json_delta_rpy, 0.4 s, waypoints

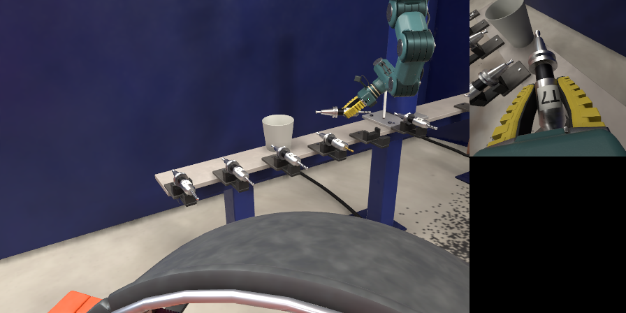R 178 220 111, -29 71 -64, 93 37 0, 31. Base. Camera -1619 -121 760, 81 40 -42, 42 -91 -6

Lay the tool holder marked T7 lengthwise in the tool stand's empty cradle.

{"arm": {"position": {"x": -14.2, "y": -59.4, "z": 2.3}, "rotation": {"roll": -0.8, "pitch": -0.5, "yaw": -25.3}, "grip": 0.04}, "base": {"forward": -0.2, "left": 0.1, "turn_left": 0.0}}
